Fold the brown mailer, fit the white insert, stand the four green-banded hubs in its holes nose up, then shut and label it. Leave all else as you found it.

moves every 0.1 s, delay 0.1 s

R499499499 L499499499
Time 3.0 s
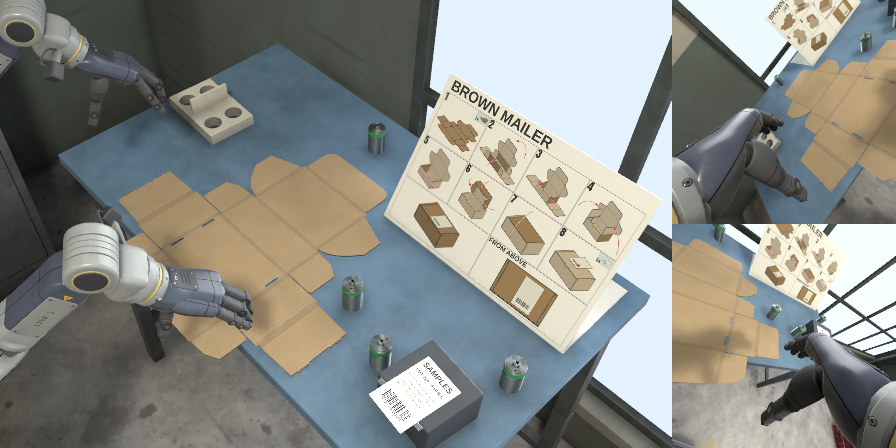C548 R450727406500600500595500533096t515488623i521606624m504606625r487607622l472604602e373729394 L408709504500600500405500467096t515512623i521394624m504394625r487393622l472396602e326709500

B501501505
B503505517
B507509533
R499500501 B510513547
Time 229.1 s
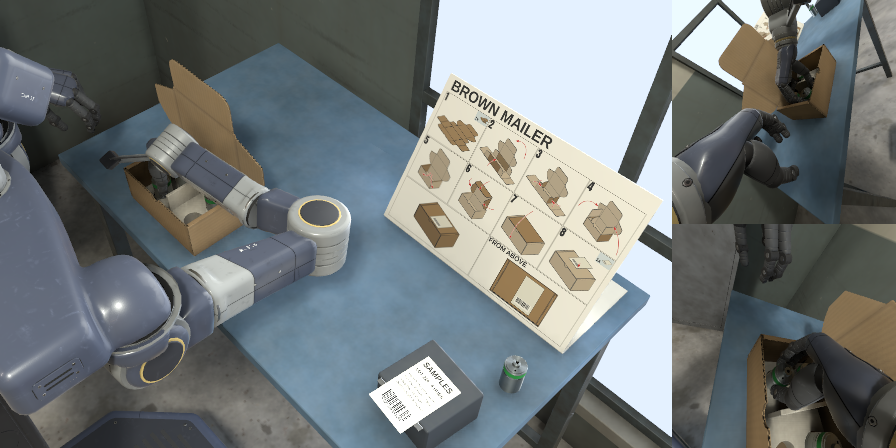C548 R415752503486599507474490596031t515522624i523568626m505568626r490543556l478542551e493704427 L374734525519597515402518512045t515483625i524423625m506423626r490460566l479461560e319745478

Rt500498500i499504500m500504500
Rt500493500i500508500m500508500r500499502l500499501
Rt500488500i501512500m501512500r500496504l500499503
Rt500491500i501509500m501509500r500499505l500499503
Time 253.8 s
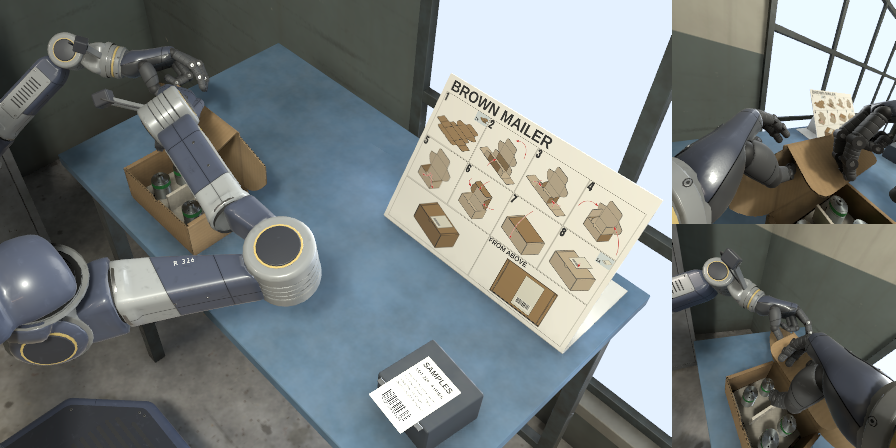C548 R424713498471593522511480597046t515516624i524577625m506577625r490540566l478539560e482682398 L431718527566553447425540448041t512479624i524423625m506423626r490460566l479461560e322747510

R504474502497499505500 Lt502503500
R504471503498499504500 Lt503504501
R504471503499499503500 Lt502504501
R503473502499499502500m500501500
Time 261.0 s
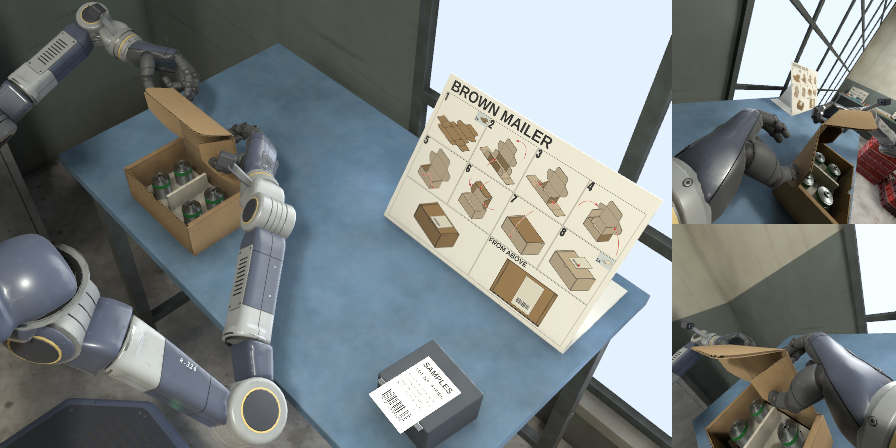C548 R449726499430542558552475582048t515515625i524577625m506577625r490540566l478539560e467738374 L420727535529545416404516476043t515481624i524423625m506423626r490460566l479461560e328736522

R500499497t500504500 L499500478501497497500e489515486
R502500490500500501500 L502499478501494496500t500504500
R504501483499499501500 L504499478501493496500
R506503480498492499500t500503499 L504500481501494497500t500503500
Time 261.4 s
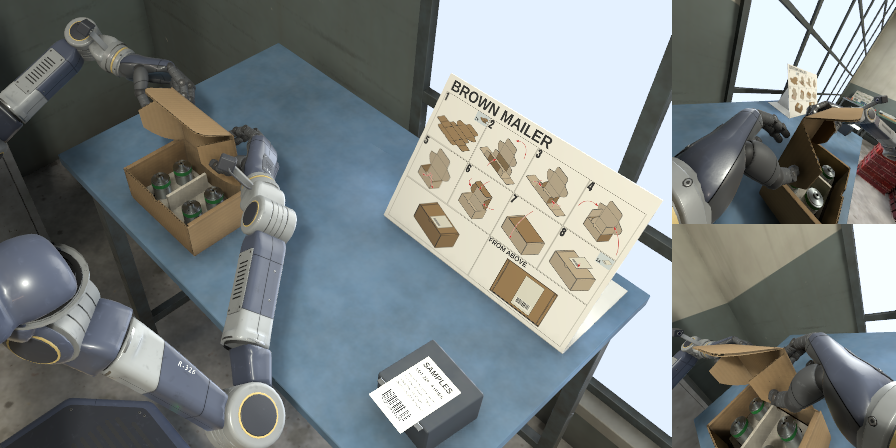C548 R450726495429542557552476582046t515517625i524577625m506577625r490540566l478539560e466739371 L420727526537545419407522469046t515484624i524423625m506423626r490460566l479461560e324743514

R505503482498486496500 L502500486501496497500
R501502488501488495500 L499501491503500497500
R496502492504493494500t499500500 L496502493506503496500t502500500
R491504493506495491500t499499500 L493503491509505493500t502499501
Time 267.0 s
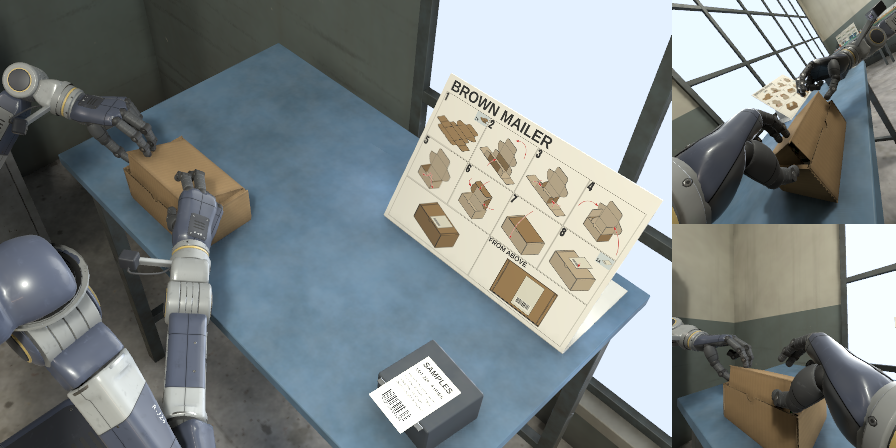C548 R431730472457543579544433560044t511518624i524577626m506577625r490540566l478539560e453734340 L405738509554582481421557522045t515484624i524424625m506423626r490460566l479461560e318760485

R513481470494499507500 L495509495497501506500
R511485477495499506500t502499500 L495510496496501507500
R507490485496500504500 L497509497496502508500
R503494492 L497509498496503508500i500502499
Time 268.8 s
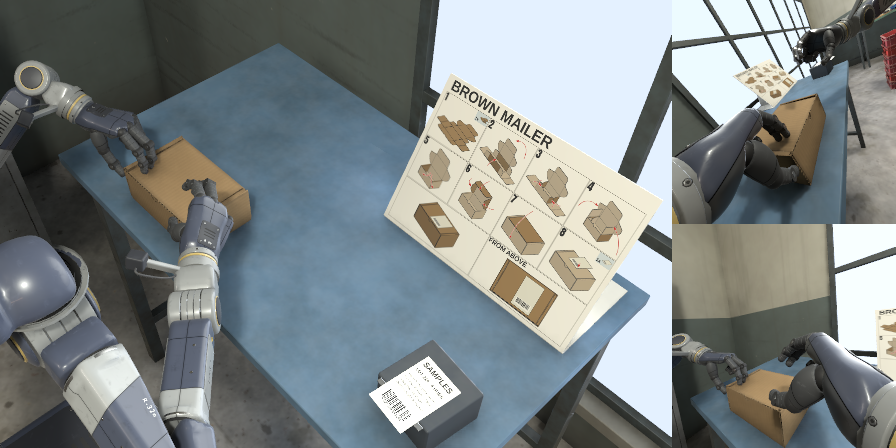C548 R436723461453546576549443565046t515516624i524577626m506577625r490540566l478539560e457710329 L403745507537588469412544520047t515484624i524423626m506421625r490460566l479461560e317758490

Re495509498 Lm500509500
Re496507498 Lm500509500
Re496507499
Lm500510500
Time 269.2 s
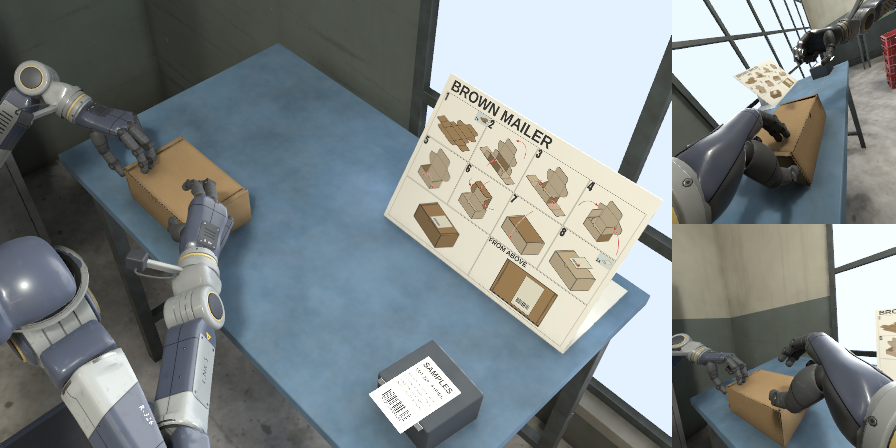C548 R436723461453546575549443565046t515516624i524577626m506577625r490540566l478539560e455713329 L403745507537588469412544520047t515484624i524423626m506421626r490460566l479461560e317758490

Re497505499 Lm500510499
hold
Re497505499
Lm500510499
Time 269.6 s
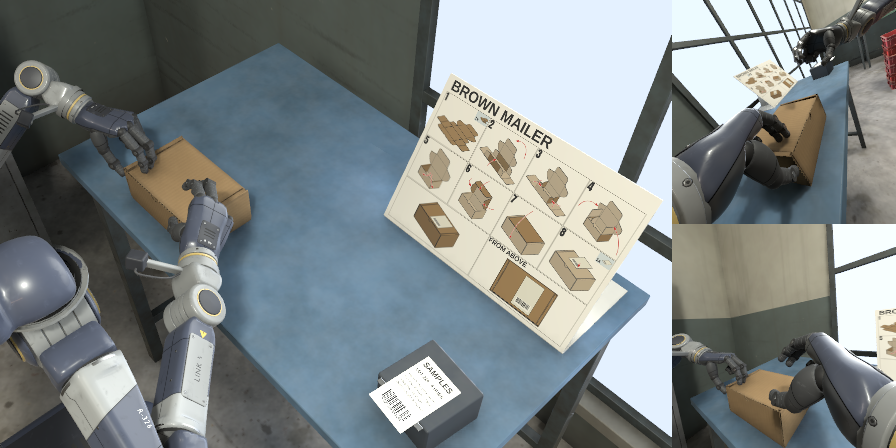C548 R436723461453546575549443565046t515516624i524577626m506577625r490540566l478539560e454715329 L403745507537588469413544520046t515484624i524423626m506422626r490460566l479461560e317758490

Re497505499
Lm500510498
Re497505499 Lm500511498
hold
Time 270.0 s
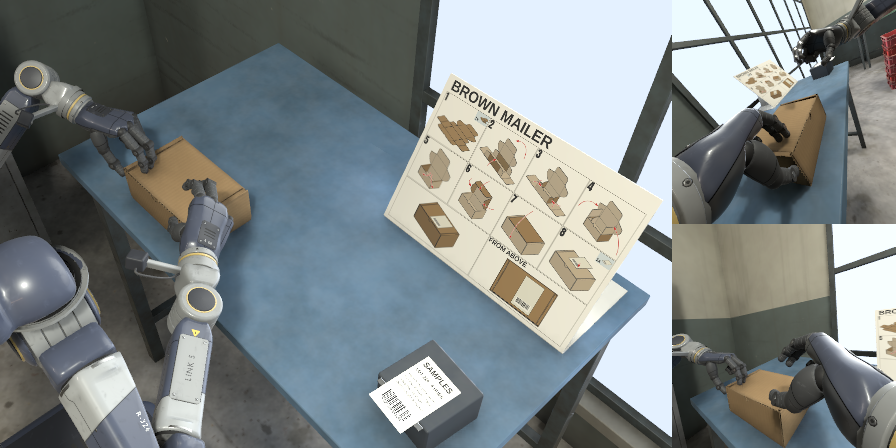C548 R436723461453546575549443565046t515516624i524577626m506577625r490540566l478539560e453717328 L403745507537588469413544520046t515484624i524423626m507422626r490460566l479461560e317758490

Re496507500
Rt500502500i500498500m500499500 Lt500499500i500503500m500510499
R505497500500501498500t500505500i500495500m500495500 L497500499t500490500i500511499m500513499
R513495500501503494500i500494500 L496495499t500488500i500513500m500513500
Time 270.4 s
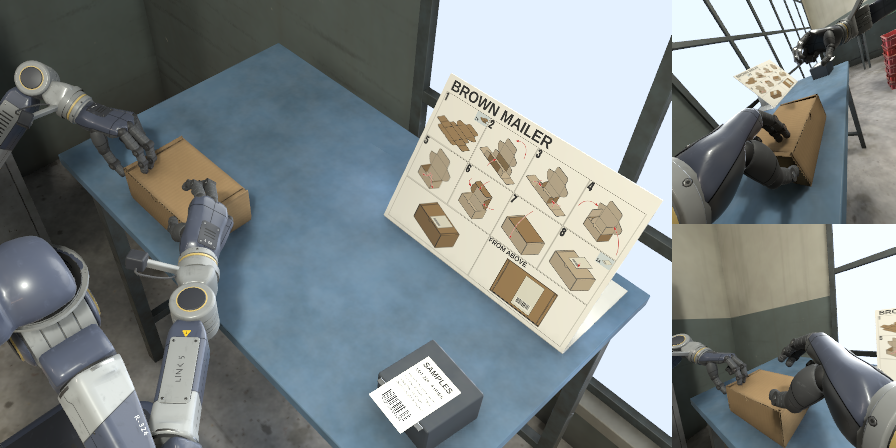C548 R438722461455547576549441565040t515519624i524574626m506575625r490540566l478539560e452719328 L402744507536588469412543521036t514479624i524430625m507426626r490460566l479461560e317758490

R523492501501506490500t500504500i500495500m500495500 L496487500t500489500i499513500m499513499
R532489502501508486500t500501500i500499500m500499500 L495479500t501503500i499505500m499511500
R537486501501510485500t501512498i499494499m500495499r500500499l501500499 L498480502502502502500i500504500m500505500
R540485498501511485500t500502500i500499500m501498500r500500501l501500500 L503487506504504503500t501497499i500502499m500500499e496482529
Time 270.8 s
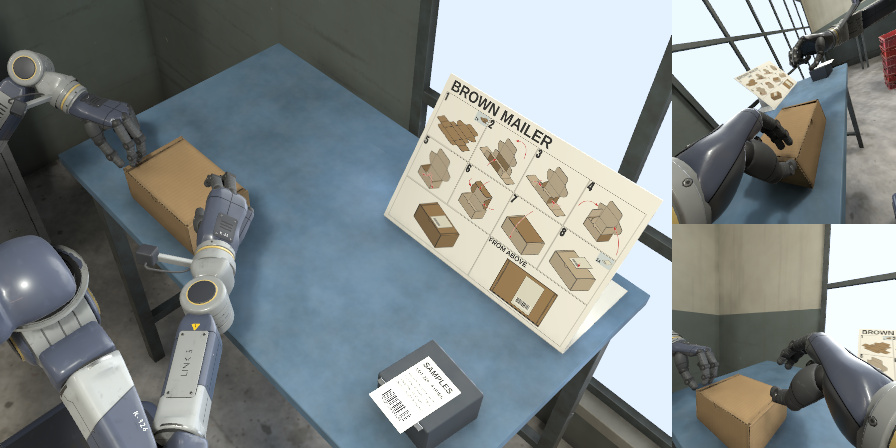C548 R451718462472552581544433559032t515524624i524570625m506571625r490540566l478539559e454714328 L401738507534589470412541522024t515478625i524438626m506439626r490460566l479461560e315754497

R542483495501511485500t501511498i499493499m500494499r500500499l500500499 L509490510506507505500t502476494i499510497m500506496r500499498l500500498e501475537
R544482492500512487500t500496501i500502500m500501501r500500501l500500501 L514489513509510507500t500494500i500501500m500502500r500499500l500501500e508468545
R545482487500512489500 L515488514511511508500t500499501
R544482482500512490500 L514487513511511508500t499503502
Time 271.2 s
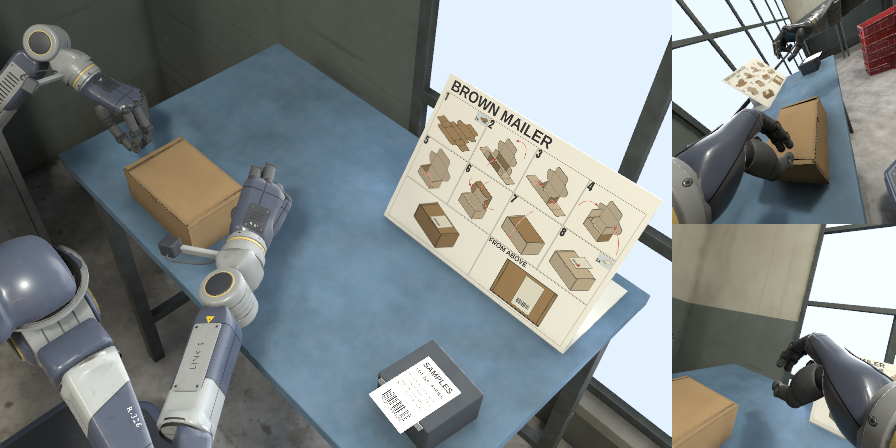C548 R471711459497556583540424552028t515526624i523568625m506569625r490540566l479539560e454707326 L406733513521595478412528539011t515468624i524442625m506441625r491459566l478461559e319740516

R542483477500511491500 L514487513511511508500t500498500i500501500m500501500
R540485474500511493500 L513487513511511507500t502482494i498509497m499509496r500500498l501499498
R539488470500511495500 L513488513511512508500t500499500i500499500m500499500r499500500l500499500
R536492466499510496500e479508489 L515488514511512508500
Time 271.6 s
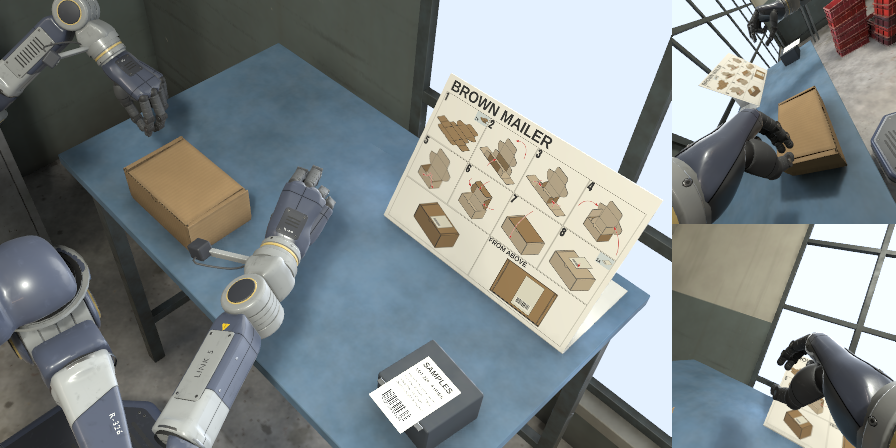C548 R491705448517555582539420546031t515524624i523570625m506570626r490540566l479539560e447704320 L412728520506599491419510557000t516458621i523446624m506446623r490459565l479461558e329725529

R534495462499509496500e476516490 L513489513509510507500t499508503m501495502r500500501l500500501
R532498460500508497500 L509491509507507505500
R523500467500506498500 L504494505504503502500
R511500478e487522502 L500498501502501500500
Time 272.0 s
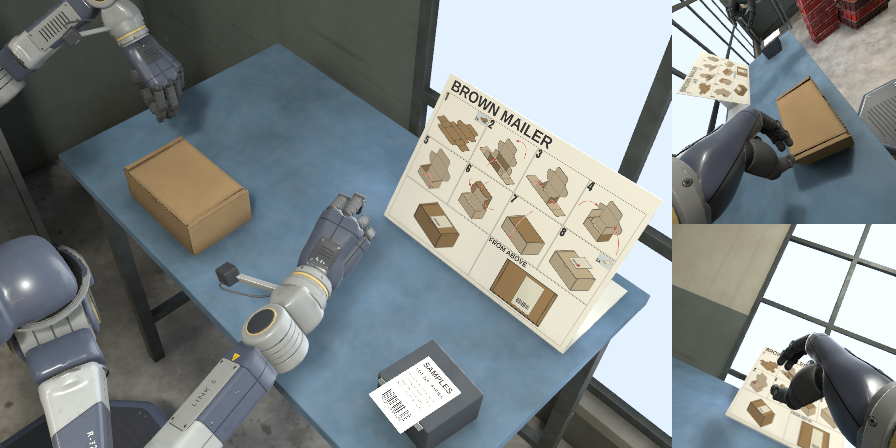C548 R505704431529555578541419542031t515524624i523570625m506570626r490540566l479539560e437712317 L416724524497600502425497566011t515466624i524440625m507441625r490459566l479461559e337714534

R504500486501500499500e490545514
R507503485500502500500e491552521 L499500500500500500500
R509504484500503500500e492538518
R508503484500502500500e494526514
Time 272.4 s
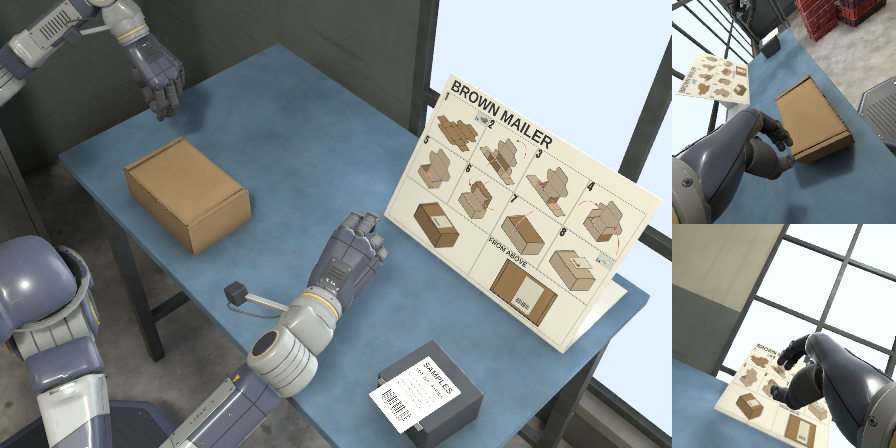C548 R508705425532554578542418540031t515524624i523570625m506570626r490540567l479539560e432731324 L416724525497600502425497567011t515466624i524440625m507441625r490459566l479461559e338714534

R507504479500502499500e491533521
R510510466501503499500e486545534
R511516455502504499500e483545540
R509520452502504499500e484537538
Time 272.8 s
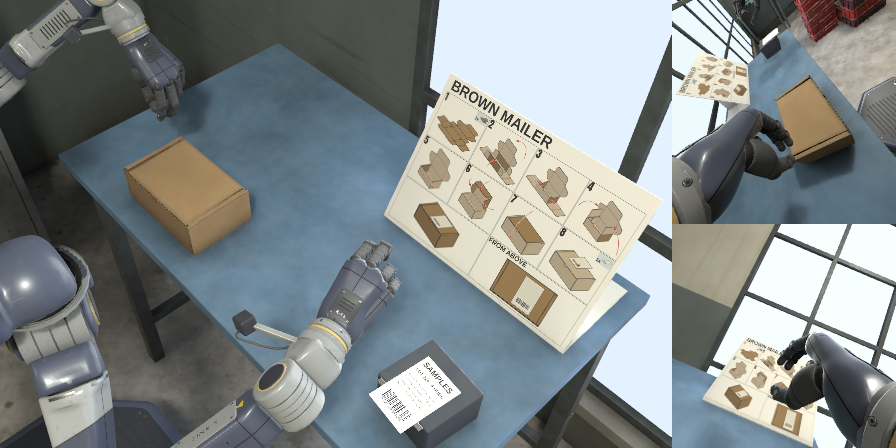C548 R514710408537552577543417536031t515524624i523570625m506570626r490540567l479539560e426748337 L416724524498600502425497567011t515466624i524440625m507441625r490459566l479461559e337714534

R505523453502503498500e486529535
R499526454503502497500e487524534
R494528455504502496500e488520534
R490529457504503495500e490516534
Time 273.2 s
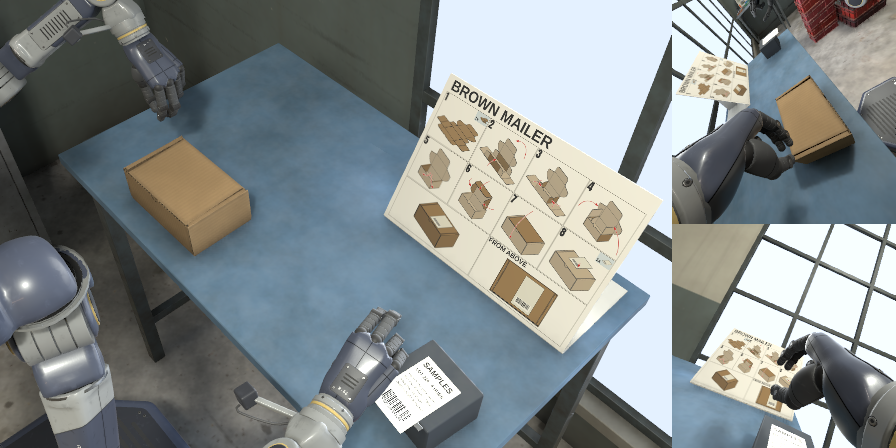C548 R513721390542547578541414530031t515524624i523570625m506570626r490540567l479539560e420760354 L416724524498600502425497567011t515466624i524440625m507441625r490459566l479461559e338714534

R486530460503503494500e492513532
R481531462503503493500e493511531
R483533469503504493500e495508527
R492534481503503495500e499505520
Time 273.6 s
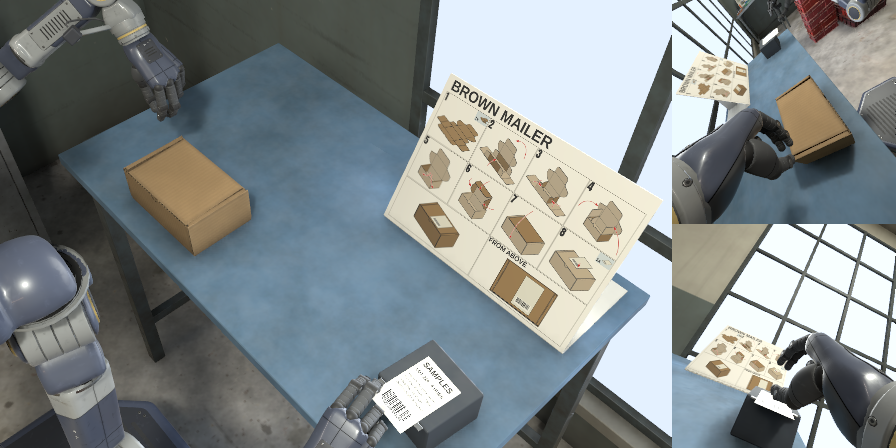C548 R507735374550538578534409523031t515524624i523570625m506570626r490540567l479539560e417765368 L416724524498600502425497567011t515466624i524440625m507441625r490459566l479461559e337714534

R503531494502501497500e504502512
R513525506e508501507
R516515510e509500504
R513506508
